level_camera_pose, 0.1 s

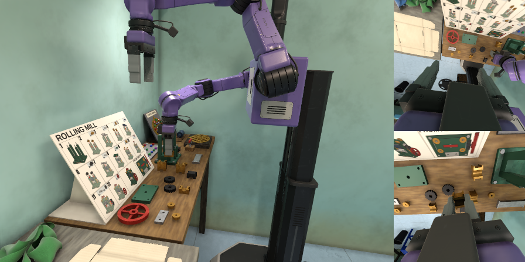R -105 334 916, 0 100 0, 1 0 100, 26. L -158 25 679, 0 100 0, 15 0 99, 94. Base. Camera 452, 1 25 97, 100 -4 0
R474583479500600500501500600026 L460506420500600500515500599094 B500500500

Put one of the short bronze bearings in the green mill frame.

R464573490500600500507500600012
